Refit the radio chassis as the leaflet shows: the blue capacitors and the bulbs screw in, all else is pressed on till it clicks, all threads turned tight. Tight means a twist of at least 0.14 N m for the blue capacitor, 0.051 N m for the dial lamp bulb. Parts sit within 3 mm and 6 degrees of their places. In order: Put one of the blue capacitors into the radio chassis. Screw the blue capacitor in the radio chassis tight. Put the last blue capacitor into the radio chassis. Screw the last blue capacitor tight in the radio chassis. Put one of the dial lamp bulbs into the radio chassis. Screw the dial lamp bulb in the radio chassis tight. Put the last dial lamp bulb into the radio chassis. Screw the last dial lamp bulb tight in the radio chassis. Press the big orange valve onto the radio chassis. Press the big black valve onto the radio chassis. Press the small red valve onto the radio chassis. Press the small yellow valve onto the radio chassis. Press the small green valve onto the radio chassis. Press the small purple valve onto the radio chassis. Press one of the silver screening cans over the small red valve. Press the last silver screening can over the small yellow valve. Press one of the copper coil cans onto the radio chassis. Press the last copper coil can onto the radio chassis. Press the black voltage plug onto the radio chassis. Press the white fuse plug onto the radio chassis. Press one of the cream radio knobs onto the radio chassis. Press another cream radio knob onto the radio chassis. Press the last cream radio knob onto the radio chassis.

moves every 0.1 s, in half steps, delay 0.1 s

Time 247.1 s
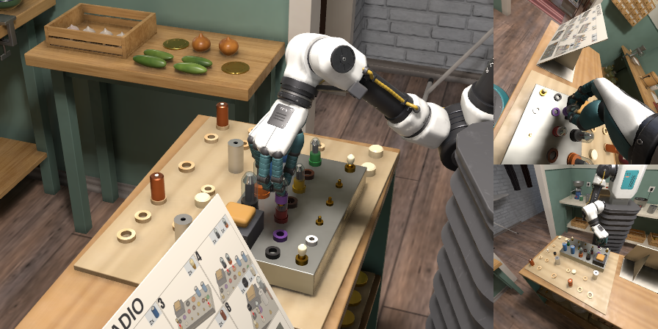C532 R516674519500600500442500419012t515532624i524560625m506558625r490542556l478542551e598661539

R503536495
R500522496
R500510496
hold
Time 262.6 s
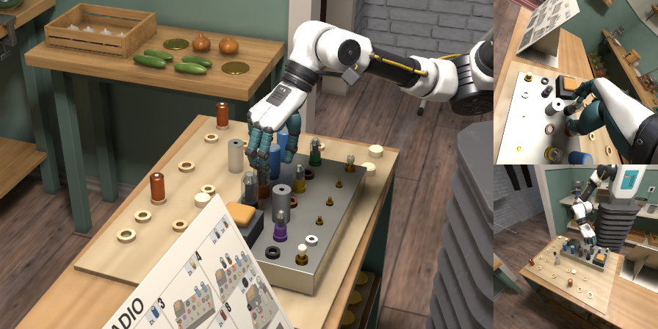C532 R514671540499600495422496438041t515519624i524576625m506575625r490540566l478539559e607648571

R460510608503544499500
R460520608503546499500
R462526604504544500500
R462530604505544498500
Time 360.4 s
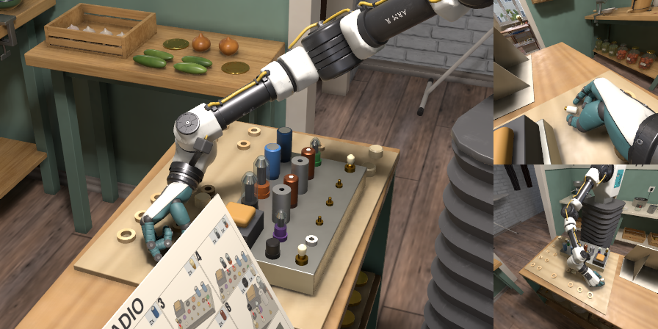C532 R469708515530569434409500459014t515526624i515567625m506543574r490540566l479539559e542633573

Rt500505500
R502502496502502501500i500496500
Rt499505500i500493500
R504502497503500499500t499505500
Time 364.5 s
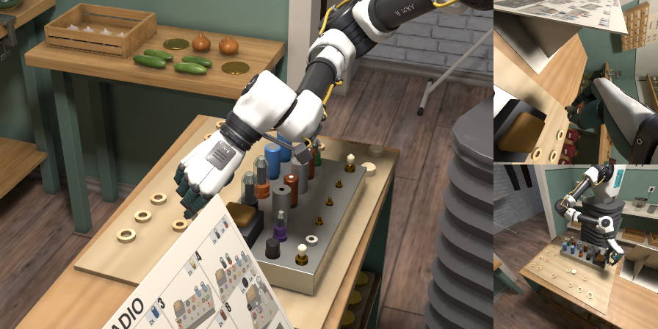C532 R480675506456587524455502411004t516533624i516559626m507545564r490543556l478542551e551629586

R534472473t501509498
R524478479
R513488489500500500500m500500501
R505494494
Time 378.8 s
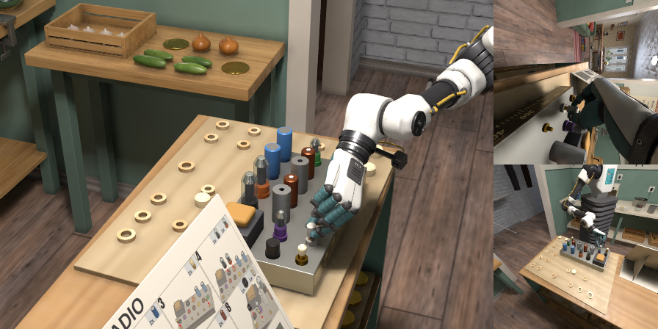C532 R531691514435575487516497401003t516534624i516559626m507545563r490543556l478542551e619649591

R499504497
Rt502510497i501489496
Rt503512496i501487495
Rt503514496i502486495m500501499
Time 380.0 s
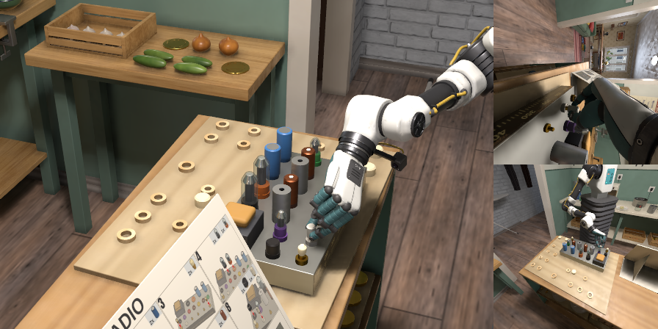C532 R530692514434574487516497401002t516535624i516559626m507546563r490543556l478542551e619649591

hold
R498510499
hold
hold
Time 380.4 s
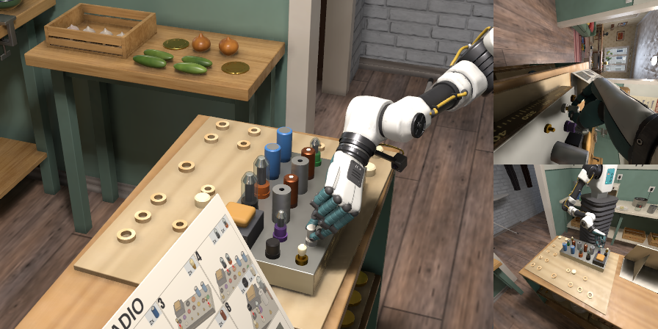C532 R530692514434574487516497401002t514536624i516560626m507546563r490543556l478542551e620650591

R500508500
hold
hold
R500502500t507526489i505471486
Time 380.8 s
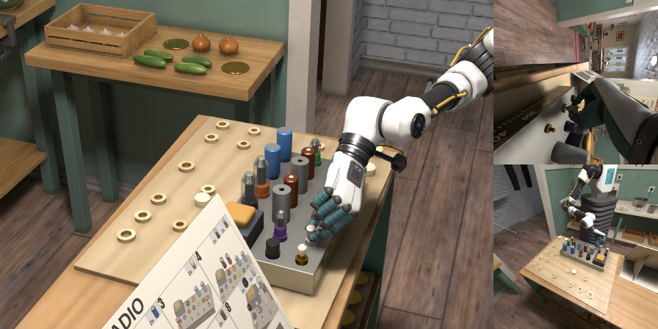C532 R531692514434574487516497401001t514536624i516560626m507546563r490543556l478542551e620650591

R500498500t507524490i505473488
R501494498t507522491i504474489
R499488497t506521492i504475490
R500484496i504476490
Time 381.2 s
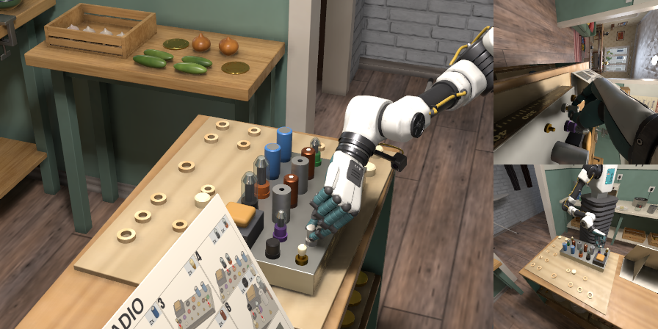C532 R530692514435575487516497401002t517535624i516560626m507546563r490543556l478542551e619649591

R502478496t502514495i501483493
R504474497t501512496i499485494r500501499
R501470498t501509497i499488496
R501478498i501490497
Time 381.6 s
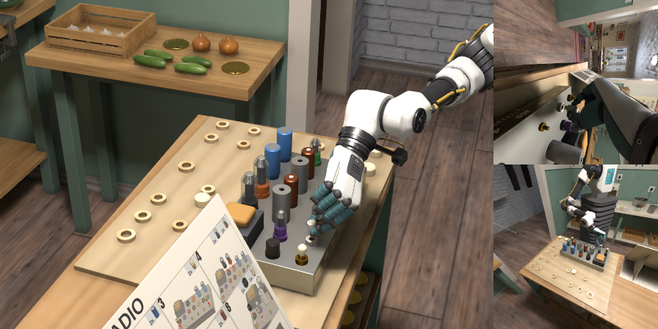C532 R531688514435575487516498401003t518534624i515559626m507545563r490543556l478542551e618648593

hold
hold
hold
R499490497
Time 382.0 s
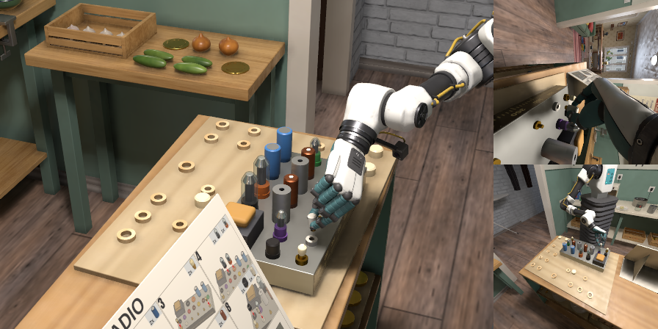C532 R531686514435575487516497401003t518534624i515559626m507545563r490543556l478542551e617647594

R501482498
R500470500500502500500t499510498
R499464502500504500500
R496454512500512500500
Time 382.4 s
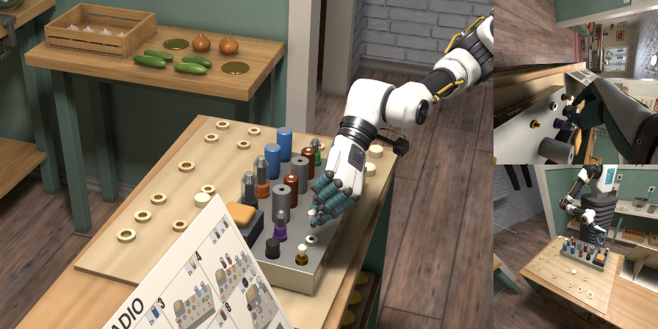C532 R530682514435575488515497401004t518534625i516559626m507545563r490543556l478542551e615644597

R493448523500520500500
R491448531500526500500
R488452532502528501500t500511496i502488496
R490460529502526501500
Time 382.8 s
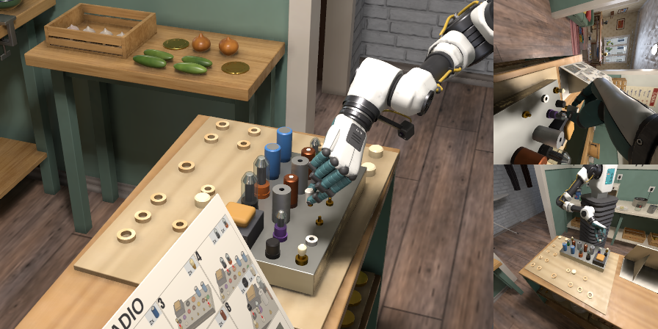C532 R529674519434575495504497400004t517534625i515559626m507545563r490543556l478542551e612637603

R490472524502524501500t500513495i502486495
R494486517502518501500t500515495i503484495
R495500509t500510497i502490497
R499502502500504500500
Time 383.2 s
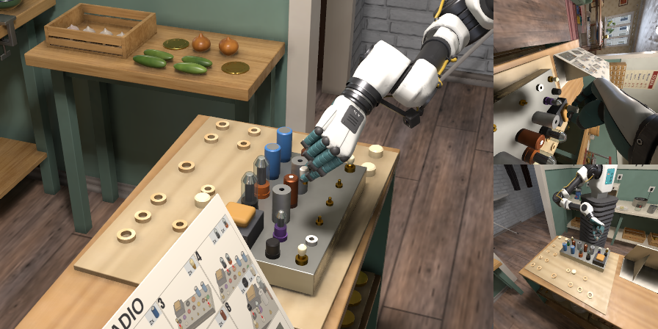C532 R527669525434575507488498401003t517534624i516559626m507545563r490543556l478542551e610631607

hold
Rt499510497i501489496
hold
hold
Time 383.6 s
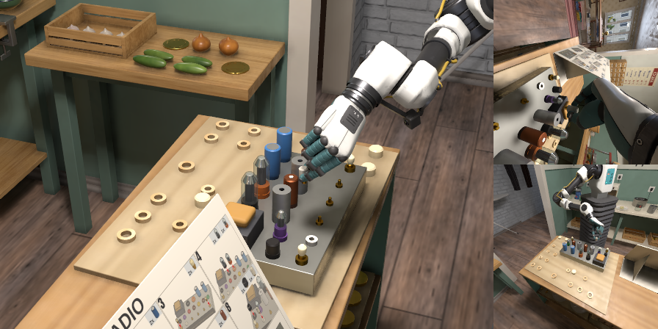C532 R527669525434575507487498401004t517534624i516559626m507545563r490543556l478542551e610631607

B499499499
B497494496
B495487492
B492481487
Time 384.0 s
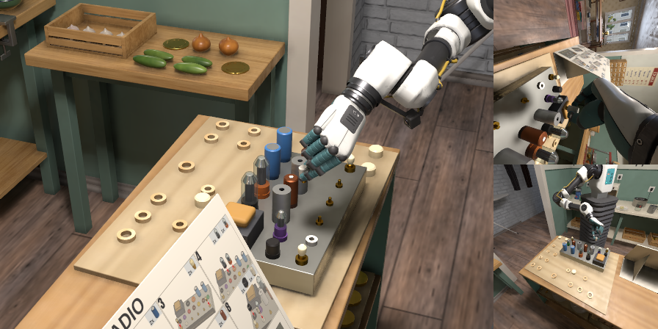C532 R527669527434575508486498401004t516534624i516559626m507545563r490543556l478542551e611631610

B490475483
B487470479
B486466476
B484463474
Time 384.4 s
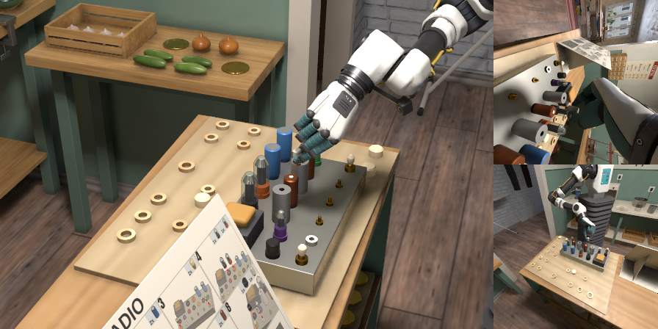C532 R525669543434575511482498402004t516534624i516559626m507545563r490543556l478542551e612630621

B484461474
B484462474
R502498496 B484463475
B485465476
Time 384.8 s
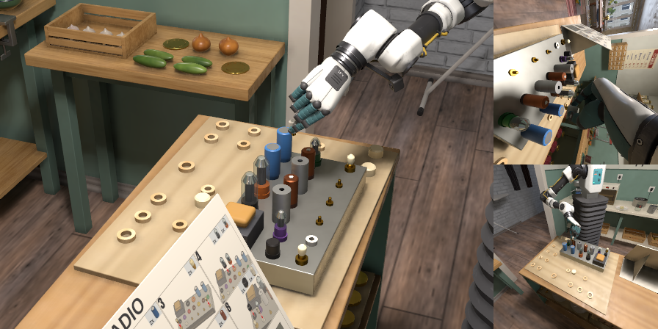C532 R524669570435575515475498403004t516534624i516559626m507545563r490543556l478542551e617631641

B487468478
B489473481
B491478485
B494485490
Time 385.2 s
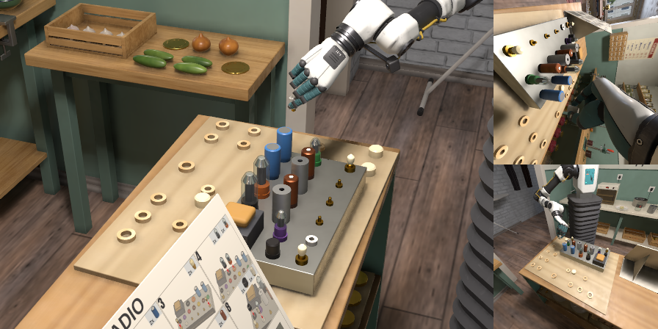C532 R526669595436575520468498405004t516534624i516559626m507545563r490543556l478542551e624631660

B497492495
hold
hold
hold
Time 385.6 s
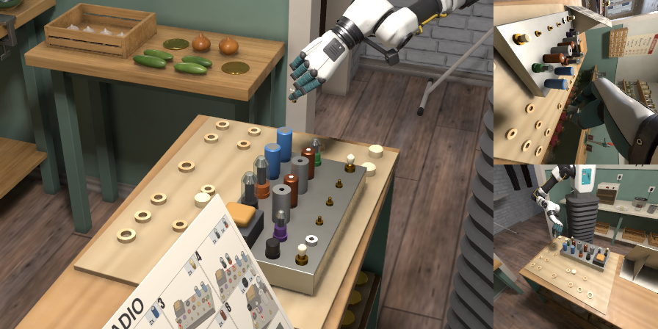C532 R526669600437575521467498406004t516534624i516559626m507545563r490543556l478542551e625631663

hold
hold
hold
hold
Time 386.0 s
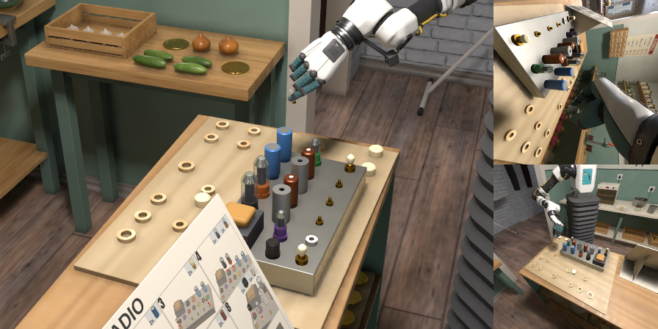C532 R526669600437575521467498406004t516534624i516559626m507545563r490543556l478542551e625631663

hold
hold
hold
hold
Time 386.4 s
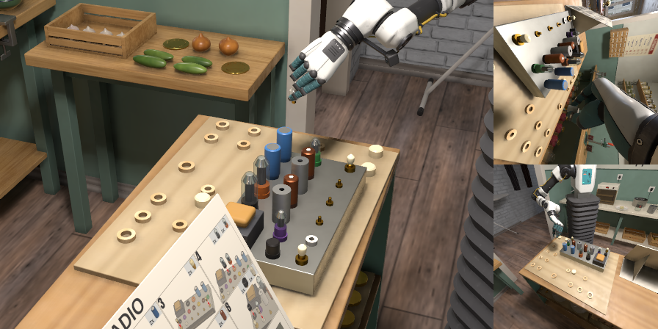C532 R526669600437575521467498406004t516534624i516559626m507545563r490543556l478542551e625631663

R499498502500504500500
R498500508500508500500
R497512519502516501500
R495526527503522499500
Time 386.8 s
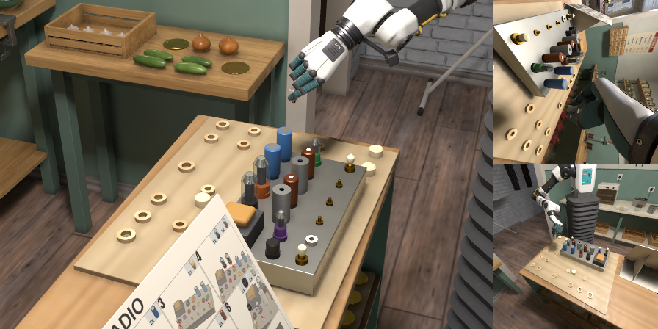C532 R526669601437575523464498407004t516534624i516559626m507545563r490543556l478542551e625631662

R493544535503530499500
R492554541502536501500
R493570548502540501500t501511497i502488497
R491576552504542500500t501513496i503486496
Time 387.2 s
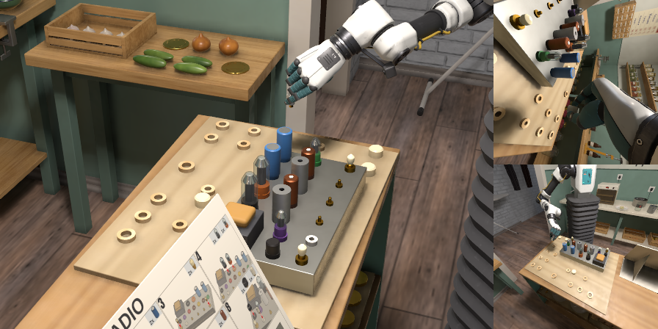C532 R525677608443574534448499415004t516534624i516559626m507545563r490543556l478542551e631640655

R491576547504538500500t501515495i503484494
R493568539503534499500t501517494i503482493
R494558529503524499500t501519493i502481492
R497548519502516501500t501517494i502483493
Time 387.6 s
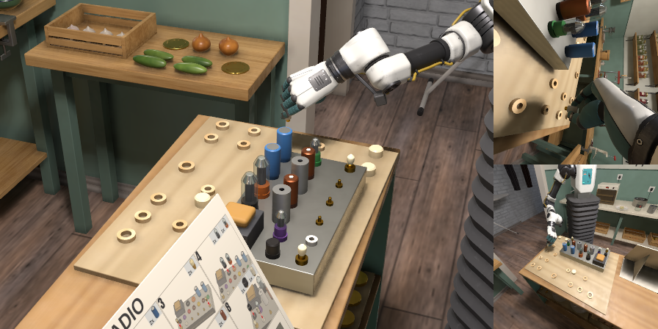C532 R524692618453574549428500431003t516534624i517559626m507545563r490543556l478542551e635651643

R498534508502508501500t501511497i501489497
R499522502500504500500t501510497i502490497
R498510499500502500500
hold
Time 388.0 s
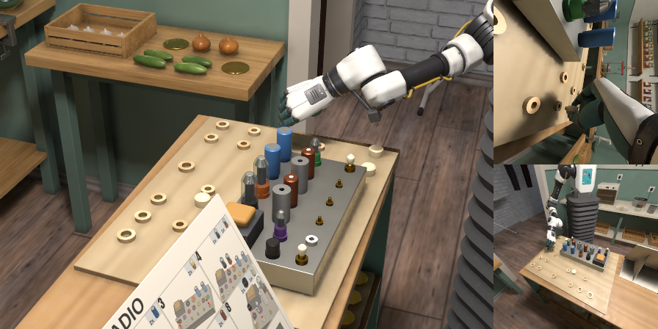C532 R523700621458574553423501437004t516534624i516559626m507545563r490543556l478542551e636654638

R501498498
hold
hold
R501502498497500501500
R499506497496500500500
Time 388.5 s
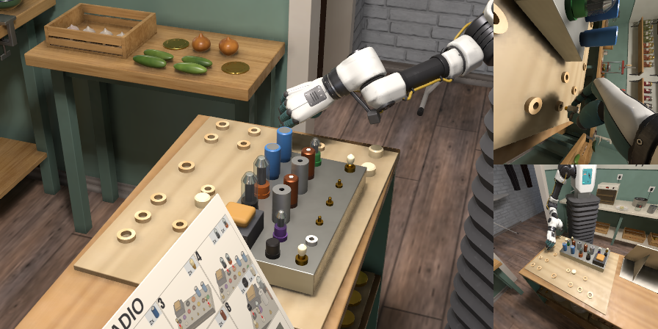C532 R524700621458574552423500437004t516534624i516559626m507545563r490543556l478542551e636654638

R498508499496500500500
R499506497496500500500
R501506498
R501506498
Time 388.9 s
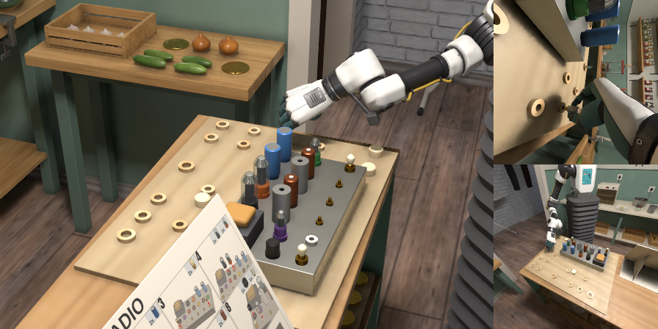C532 R523702621458575550423499437004t516534624i516559626m507545563r490543556l478542551e636654638

R499506497
R499504497
R499504497
R501504498
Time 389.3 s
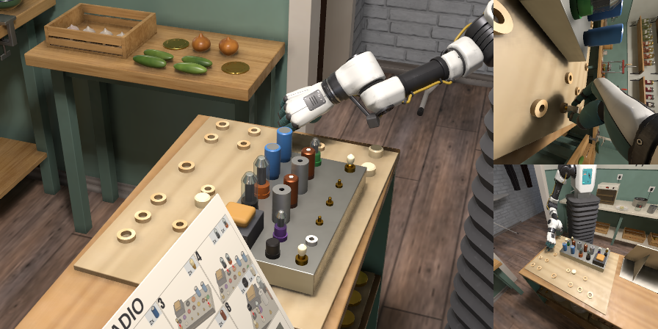C532 R523704621458575550423499437004t516534624i516559626m507545563r490543556l478542551e636655637

hold
hold
hold
R501500498t502510497
R501502498
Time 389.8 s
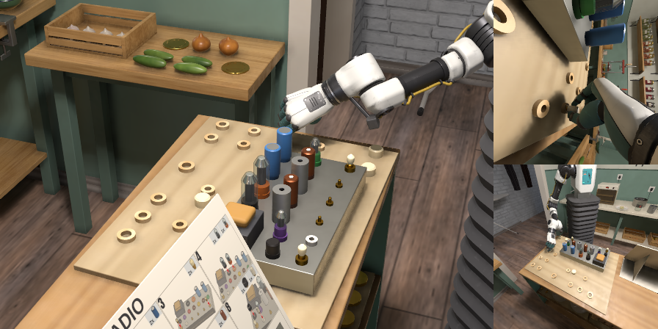C532 R523704621458575550423499437004t516534624i516559626m507545563r490543556l478542551e636655637

R501502498
R499502497
hold
hold
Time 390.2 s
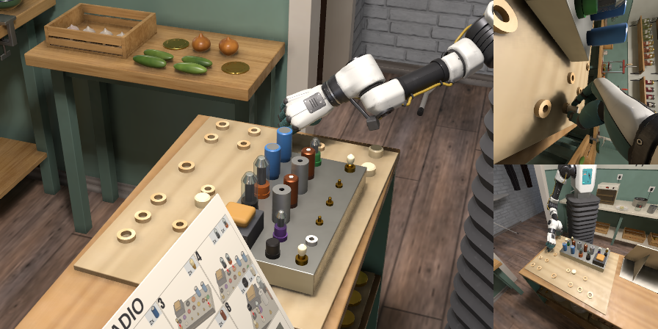C532 R523705621458575550422499437004t516534624i516559626m507545563r490543556l478542551e636655636

Rt501511497i501488496
Rt501510497i501489496
hold
Rt501505499i501495499
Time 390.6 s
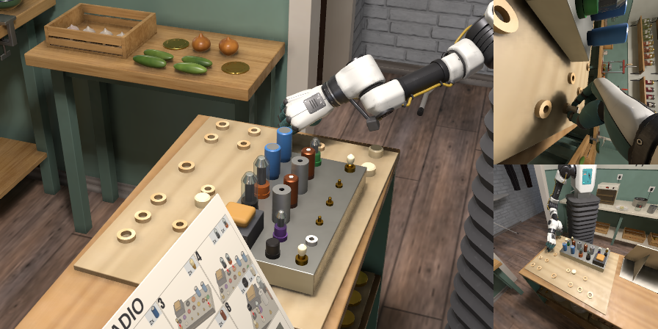C532 R523705621458575550422499437004t516533624i516559626m507545563r490543556l478542551e636655636

Rt500501500i500500501
Rt500498500i500502500
Rt500496500i500504500
Rt500493500i500508499m500500502r500499502l500499501
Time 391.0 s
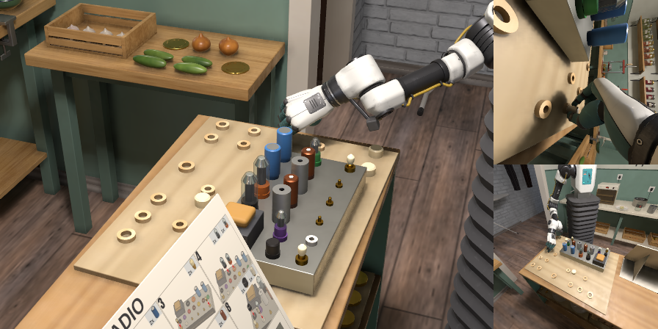C532 R523705621458575550422499437006t516532625i516561627m507545563r490543556l478542551e636655636

Rt499494500i499507499m500498506r500496503l500500503
Rt499498500i499503499m500499505r500499505l500499503
Rm499499507r500499504l501498506
Rm499501504r500500507
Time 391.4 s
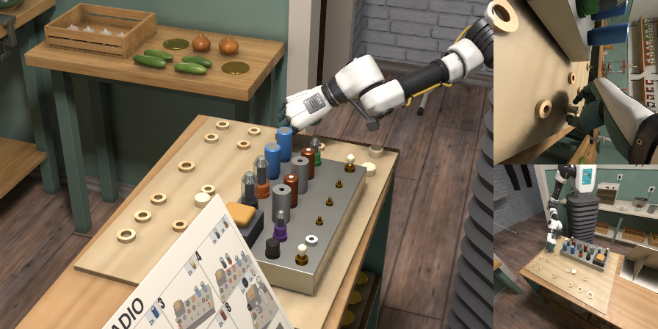C532 R523706621458576550422499437015t515526625i515568625m507544567r490540559l478541554e636655636

Ri500499500m499501503r500499505l500500503
Rm500500502r500499503l500500502
Rm500500502r500500502
Rr500500501
R501496498m500500502
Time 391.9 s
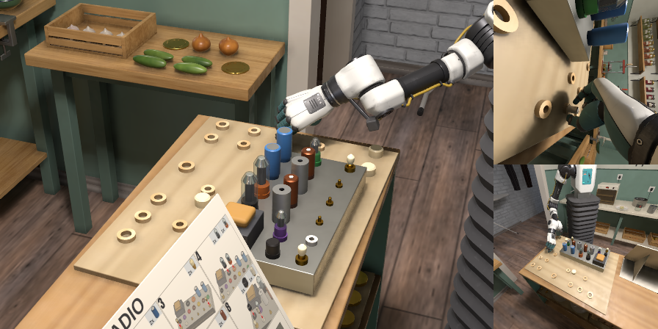C532 R523705621458575550423499437013t515527625i515567625m506544572r490540566l478539559e636655636

R501490498
R501482498
R499470497
R501462498
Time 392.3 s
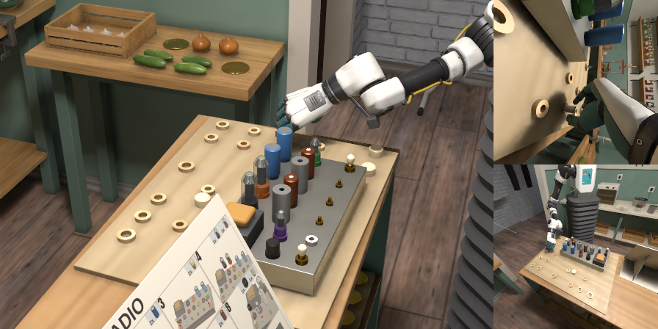C532 R523703621458575550423499437013t515527625i515567625m506544574r490540566l478539559e636654638

R501464498
R501474498
R499486497
R499492497
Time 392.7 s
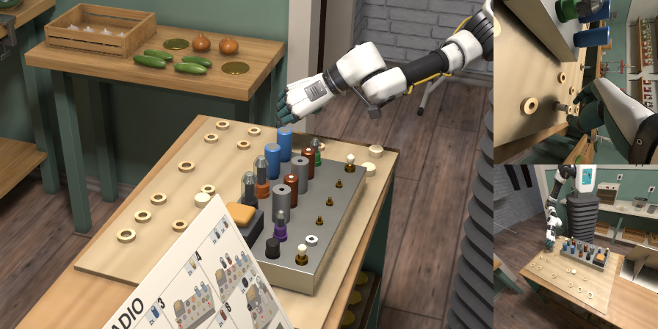C532 R524698621458576550423499437013t515527625i515567625m506544574r490540566l478539559e636653641

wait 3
Rt500499500i500501500m500500501
Rt499491502i500511502m499501512
Rt499477502i502524502m498513534
Rt500467499i506532499m499543547
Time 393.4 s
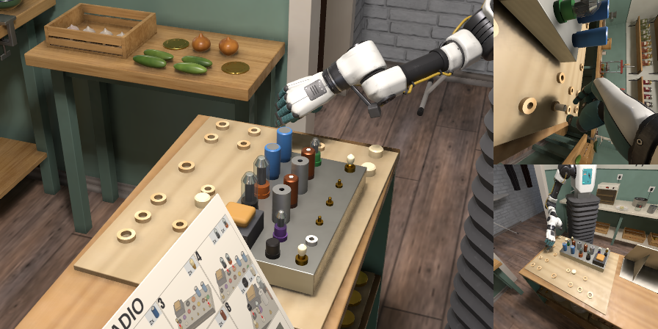C532 R524697621458575550423499437017t515525625i515570626m506543577r490540566l478539559e635653641

Rt501470496i505525497m499557537
Ri507516497m502543517
Rt500492498m502525502
Rm501511499
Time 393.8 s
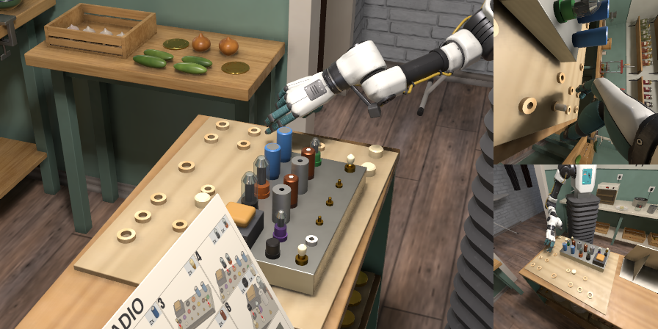C532 R524697621458575550423499437094t515490624i521603625m505596626r490540566l478539559e635653641

hold
hold
hold
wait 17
R498490499498498499500t500512501i500489501m500491500
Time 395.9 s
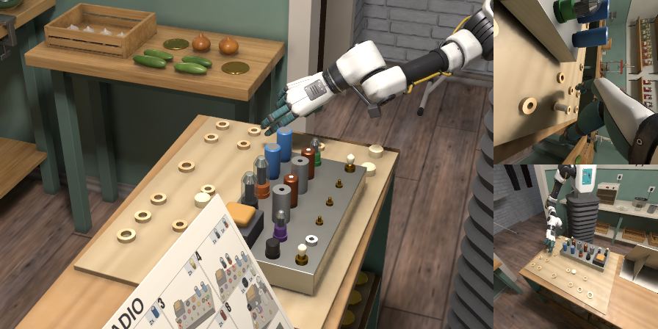C532 R524697621458575550423499437096t515488623i524606624m506607625r490540566l478539559e635653641

R498484499496494495500t500516501i500485501m500487500
R499482502489490490500t500514500i500486500m500487500
R499484502483486485500t500512500i500489500m500487501
R498486504476480476500t500514500i500488500m500488500
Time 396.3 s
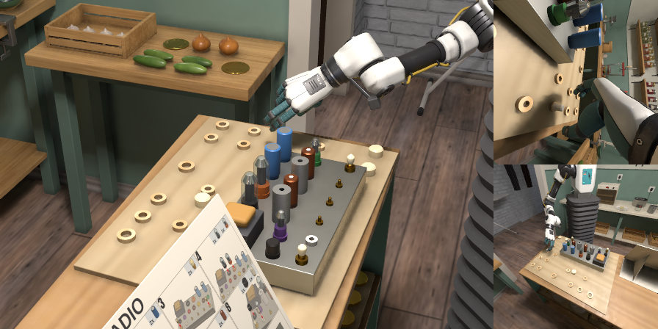C532 R523695622460581543426499432070t515505624i524589625m506591625r490540566l478539559e632647649

R498486504473474473500t500514500i500487500m500488500
R497488505474474468500t500512500i500488500m500488500
R495490504475476469500t500509500i500488500m500488500
R496492503477478470500t500509500i500489500m500488500
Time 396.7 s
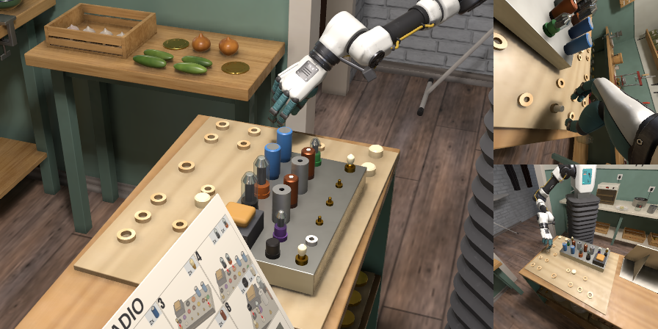C532 R523694622471593522438500421039t515520624i524573625m506576625r490540566l478539559e621629663

R496494503480478469500t500508500i500495500m500490500
R496496503481478468500t500502500i500496500m500495500
R496498503482478470500t500503500m500497500
R497500501482480473500t500503499i500497499m500498499l501500500
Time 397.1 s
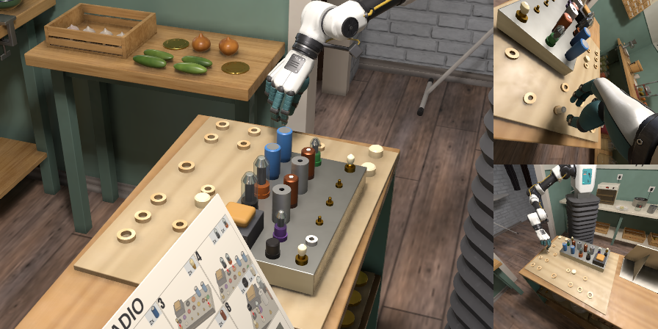C532 R523694623488599507451500413025t515526624i524566625m506567625r490540566l478539559e611622665

R499504497487484477500t500502500i500499500m500499500
R500508496490488484500t501506499i499497499m500497499r500500499
R502508496496494491500t500499500i500501500m500501500r500501500
Rt500499500i500501500m501500500r500501500
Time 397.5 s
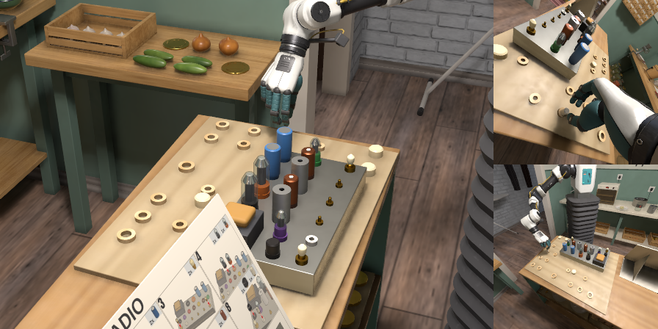C532 R523696623499600500458499409018t515531624i523564625m506564625r490540566l479539559e607626660

R501498498501500498500r500500501
hold
hold
R501504498
